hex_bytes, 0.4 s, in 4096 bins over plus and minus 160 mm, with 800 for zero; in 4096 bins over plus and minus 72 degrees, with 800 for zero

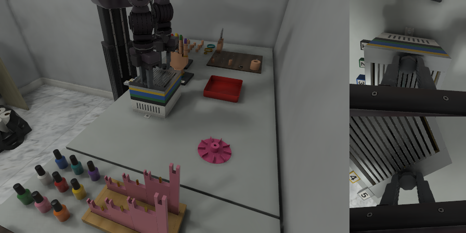R -104 352 660, 0 100 0, 71 1 -70, 26. L -46 351 812, 0 100 1, 96 0 -30, 26. Base. Camera 495, 0 61 79, 100 0 0

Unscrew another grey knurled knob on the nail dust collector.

8048017FE7F98002AFFFC8047FE7FD7FB8022AAFF9800800800
